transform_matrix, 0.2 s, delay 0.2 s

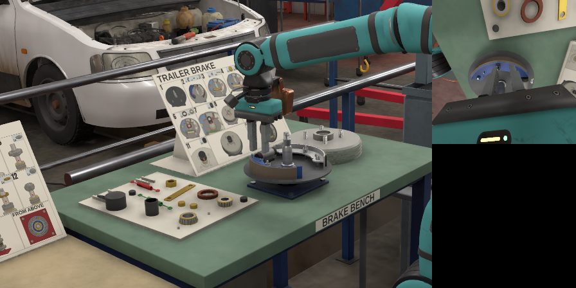R 496 -34 923, 0 0 -100, 99 -11 0, 25. Camera -313 1446 1466, 51 -81 -30, -85 -52 -5
matrix: 0.107 0.994 0.003 0.496 0.994 -0.107 -0.002 -0.034 -0.002 0.003 -1.000 0.923; gripper: 0.025

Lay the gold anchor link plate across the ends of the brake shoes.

matrix: 0.055 0.998 -0.002 0.596 0.998 -0.055 0.004 0.021 0.004 -0.002 -1.000 0.930; gripper: 0.031
